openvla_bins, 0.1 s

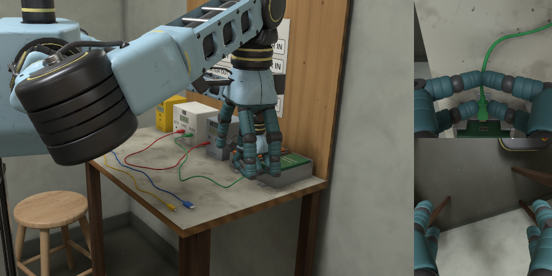R 60 24 684, -3 95 32, -29 -31 90, 112, tips 19 -66 131, 19 66 131, -19 66 131, -19 -66 131. L 121 112 1220, -3 95 30, -59 -26 77, 0, tips 19 5 109, 19 -7 109, -19 -12 107, -19 12 107. Base. Camera 520, 2 -95 -32

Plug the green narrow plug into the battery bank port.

128 128 128 128 128 128 255 128 128 128 128 128 128 128 128 128 128 128 128 129 128 129 128 128 128 0 128 128 128 128 128 128 128 128 128 128 128 128 128 128 128
